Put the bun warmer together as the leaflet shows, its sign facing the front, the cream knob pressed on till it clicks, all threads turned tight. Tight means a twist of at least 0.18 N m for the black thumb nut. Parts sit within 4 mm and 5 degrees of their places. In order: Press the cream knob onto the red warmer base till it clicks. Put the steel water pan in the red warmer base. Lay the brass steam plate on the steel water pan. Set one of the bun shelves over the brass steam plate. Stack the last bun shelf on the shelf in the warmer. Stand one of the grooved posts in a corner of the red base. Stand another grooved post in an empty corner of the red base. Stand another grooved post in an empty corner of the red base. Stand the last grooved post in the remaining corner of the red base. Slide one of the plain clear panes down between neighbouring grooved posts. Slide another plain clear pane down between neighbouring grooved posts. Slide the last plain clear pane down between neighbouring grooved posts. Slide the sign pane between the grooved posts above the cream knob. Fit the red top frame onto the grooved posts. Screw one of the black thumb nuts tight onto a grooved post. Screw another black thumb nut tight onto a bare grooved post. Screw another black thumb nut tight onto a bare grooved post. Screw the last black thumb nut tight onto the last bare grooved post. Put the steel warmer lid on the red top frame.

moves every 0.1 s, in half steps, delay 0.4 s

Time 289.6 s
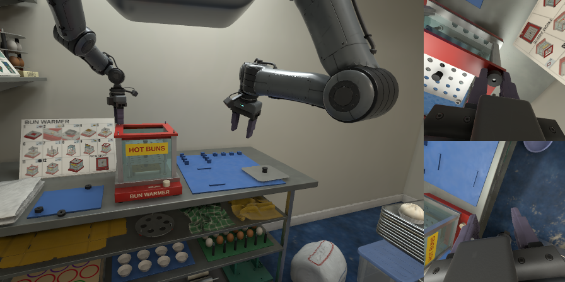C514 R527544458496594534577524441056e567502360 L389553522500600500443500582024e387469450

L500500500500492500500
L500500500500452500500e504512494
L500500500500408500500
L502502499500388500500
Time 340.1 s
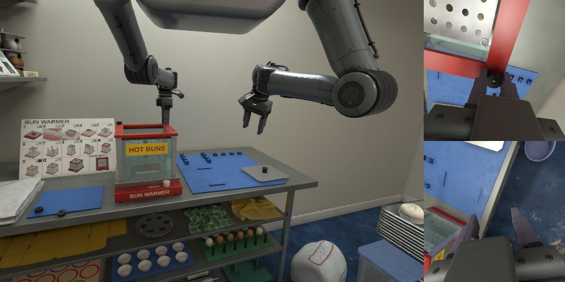C514 R540544475496594533577524441056e580502377 L441554542499600499469500595025e438492454

L502498499499614498500
L500498500499612498500
L501498502499612498500
L500498500499614498500
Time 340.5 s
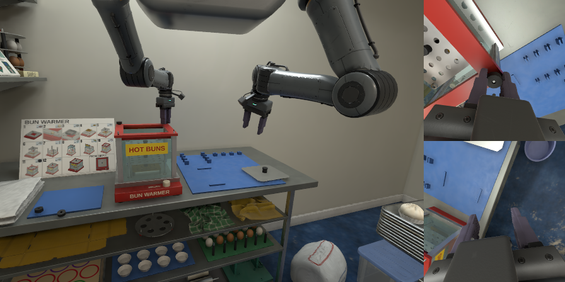C514 R540544475496594533577524441056e580502377 L441554542499600500553501585025e435494452

L502498499500614500500
L500498500500612500500e485484520
L501498502499612498500
L501498502499614498500
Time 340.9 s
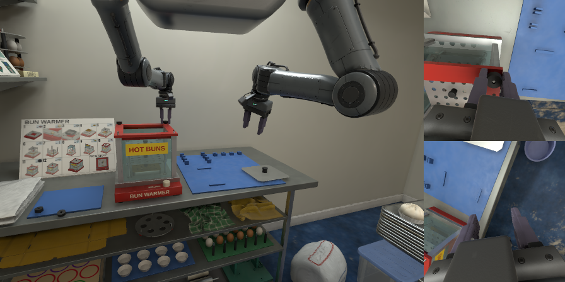C514 R541544475496594533577524441056e580502377 L441554542500600500599500514025e433494452

L500498500500614500500
L500498500500612500500
L500498500499612498500
L500498500499614498500
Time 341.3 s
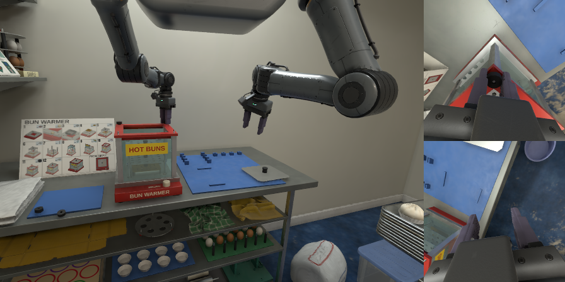C514 R541544475496594534577524441056e580502377 L441554542500600500574500433025e430491456

L500498500500614500500
L501498502500612500500
L501498502500612500500
L501498502500614500500
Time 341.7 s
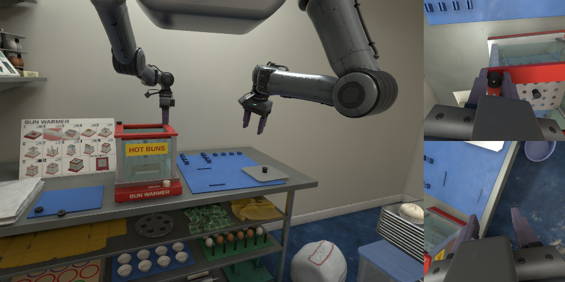C514 R540544475496594534577524441056e580502377 L441554542500600500496500400025e425485462

L501498502500614500504
L501498502500614500500
L503498501500608500500
L503498501499570498500
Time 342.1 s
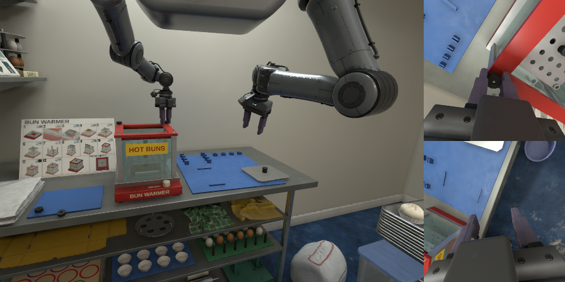C514 R540544475496594534577524441056e580502377 L441554542500600500422500438024e422477467

hold
hold
hold
hold
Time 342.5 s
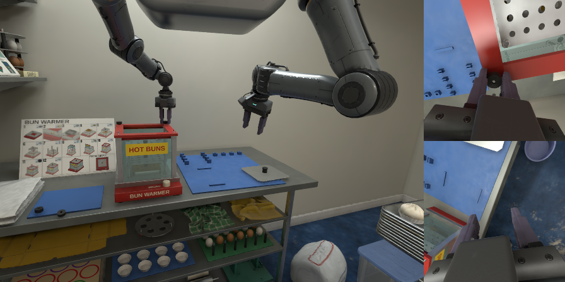C514 R540544475496594534577524441056e580502377 L441554542499600500401499512025e421472471

hold
L503496501502550499500e497502499
L503496501502590499500
L503496501500566500500
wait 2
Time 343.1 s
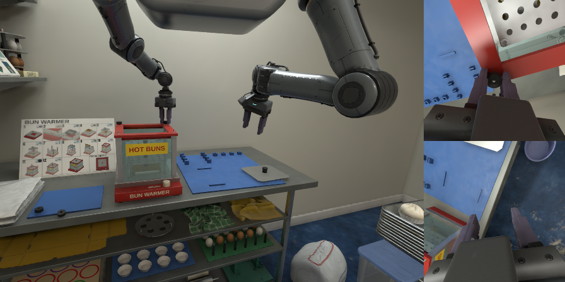C514 R540544475496594534577524441056e580502377 L441554542500600499401500517025e421471471

hold
L503498501500504500518
hold
hold
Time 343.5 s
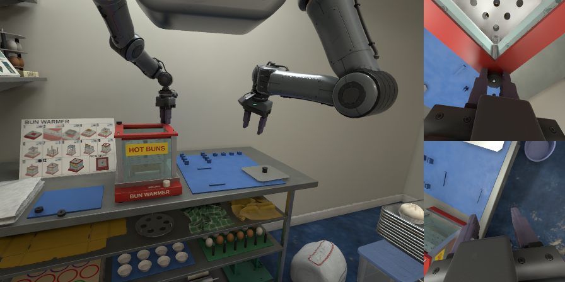C514 R541544475496594534577524441056e580502377 L441554542499600500417500556024e421470472

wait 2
L499500498
L492486497500498500500
L482462500500490500500
L450460501500472500500
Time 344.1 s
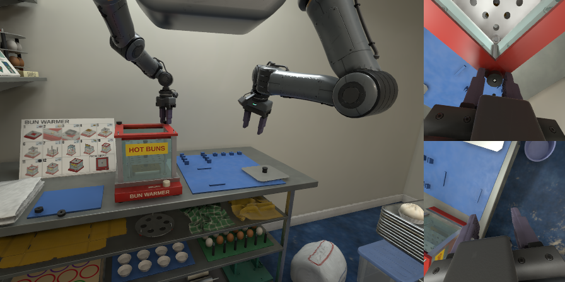C514 R541544475496594534577524441056e580502377 L441553542500600500418500557040e421469472

L408482501500446500500
L382506498500428500500
L378516495500422500500
L385522490500422500500
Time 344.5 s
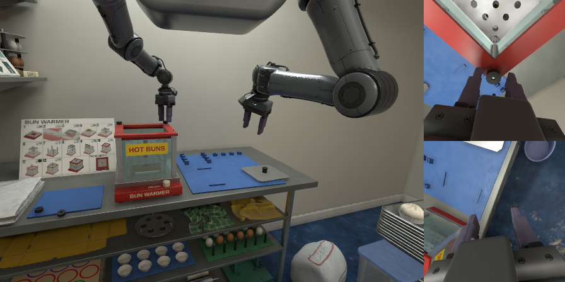C514 R541544475496594533577524441056e580502377 L440549542500600500416500554042e419469472

L389526485500424500500
L396528480500424500500e459516473
L400532476500424500500
L405534472501424502500
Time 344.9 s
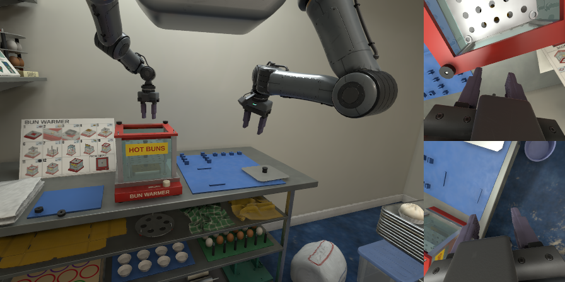C514 R540544475496594534577524441056e580502377 L416549541500600500400500508042e407469469

L410532469501424502500
L416534462501422502500
L421536458500422500500
L427534452500424500500
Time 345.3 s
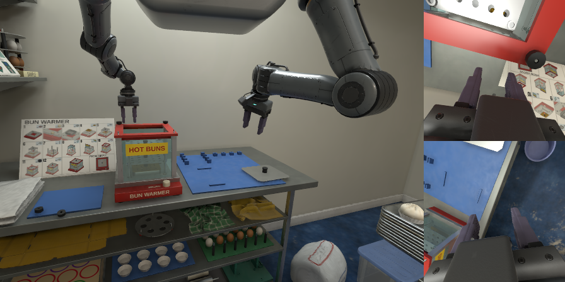C514 R541544475496594534577524441056e580502377 L393555537501600499413500450042e398471464

L432532450501424502500
L437534446501424502500
L443534440500424500500
L448532436500422500500
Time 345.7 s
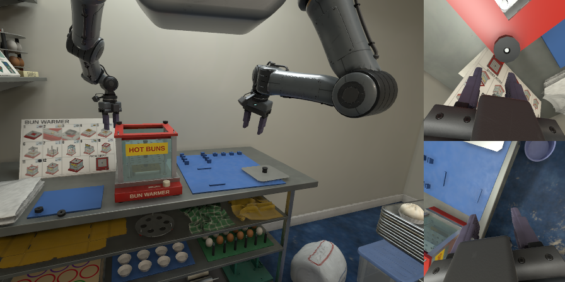C514 R541544475496594533577524441056e580502377 L374563529500600499456500410042e390475457

L453532432500422500500
L459534426500422500500e491542434
L464534424500422500500e498546430
L470536417500424500500
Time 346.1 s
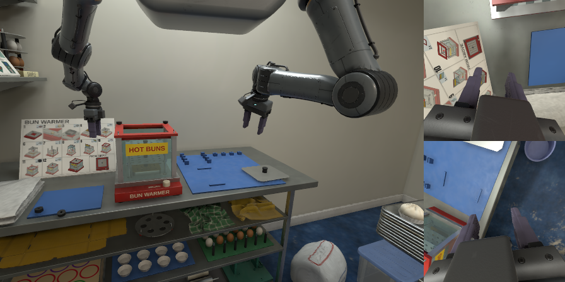C514 R541544475496594533577524441056e580502377 L360570517500600500514500401042e384481446

L474534415501424502500
L480536410498422501500
L487538407500422500500
L492540402500424500500
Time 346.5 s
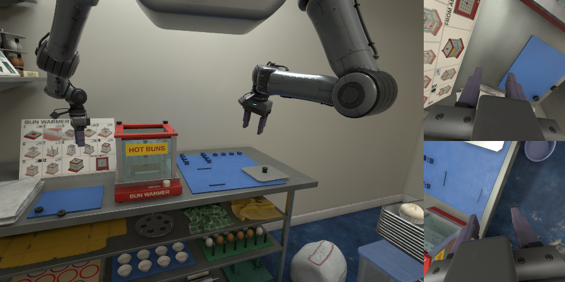C514 R541544475496594533577524441056e580502377 L351577501500600500568500426042e382490432

L497542393500424500500
L503544393500424500500
L509546388500424500500e559532417
L515546385500426500500
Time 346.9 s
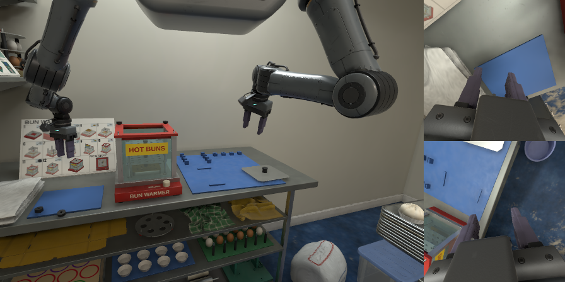C514 R541544475496594534577524441056e580502377 L346585481500600500597500477042e384499415

L518546383500428500500
L515538400499438503500
L512530426498454501500
L507518459500472500500
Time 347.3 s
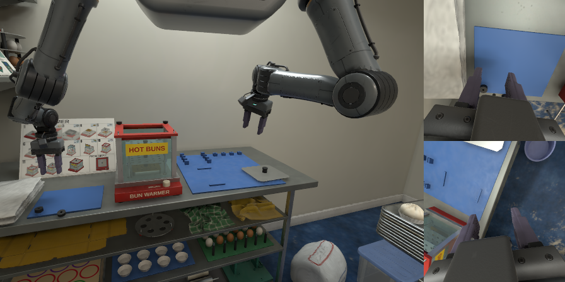C514 R540544475496594533577524441056e580502377 L346595457500600500594500535042e394506396

L502506486
L501500497
hold
hold
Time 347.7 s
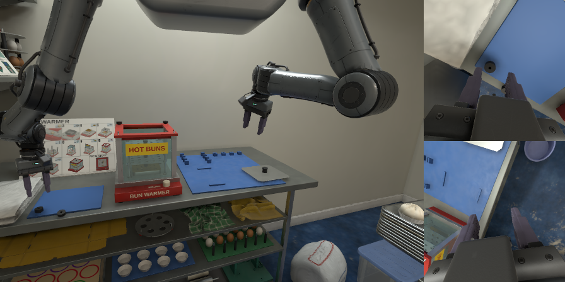C514 R541544475496594533577524441056e580502377 L350603435500600499567500574042e406509383

hold
hold
L499500503
hold
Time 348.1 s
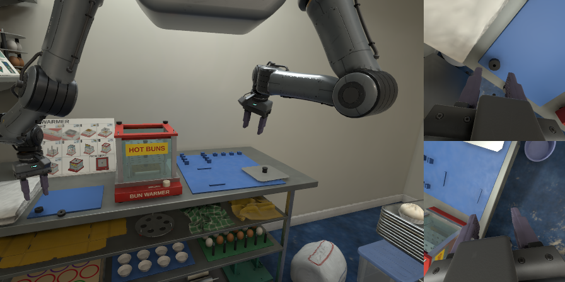C514 R541544475496594534577524441056e580502377 L350604433500600500564500577042e407510382

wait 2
L502534499
L503564496
L503566496
L499552498500500500460
